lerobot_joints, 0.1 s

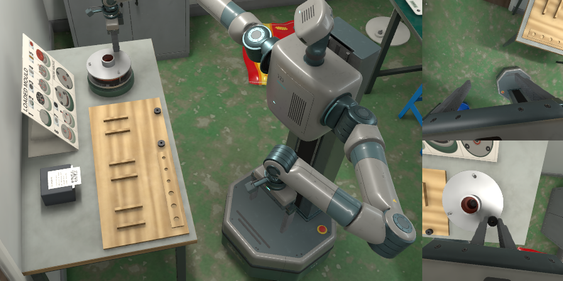R joints 69 95 -67 83 -88 91 -165, 393 -772 140, 0 0 -100, -46 -89 0, 28. L joints 105 55 -78 122 -70 106 -110, 470 282 294, 0 0 -100, 0 -100 0, 128. Torso joints 680. Base. Camera 1098 757 1608, -39 -47 -79, -80 60 3
{"right_j1.pos": 68.6, "right_j2.pos": 95.2, "right_j3.pos": -67.2, "right_j4.pos": 82.7, "right_j5.pos": -88.1, "right_j6.pos": 91.4, "right_j7.pos": -164.6, "right_grip.pos": 22, "left_j1.pos": 104.6, "left_j2.pos": 55.4, "left_j3.pos": -77.6, "left_j4.pos": 121.8, "left_j5.pos": -69.5, "left_j6.pos": 105.9, "left_j7.pos": -109.8, "left_grip.pos": 100, "t1.pos": 680.3, "forward.pos": 0.0, "left.pos": 0.0, "turn_left.pos": 0.0}

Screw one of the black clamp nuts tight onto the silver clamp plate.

{"right_j1.pos": 67.9, "right_j2.pos": 95.2, "right_j3.pos": -68.0, "right_j4.pos": 82.7, "right_j5.pos": -87.9, "right_j6.pos": 90.0, "right_j7.pos": -164.7, "right_grip.pos": 0, "left_j1.pos": 104.6, "left_j2.pos": 55.4, "left_j3.pos": -77.6, "left_j4.pos": 121.8, "left_j5.pos": -69.5, "left_j6.pos": 105.9, "left_j7.pos": -109.8, "left_grip.pos": 100, "t1.pos": 680.2, "forward.pos": -0.1, "left.pos": -0.1, "turn_left.pos": 0.0}
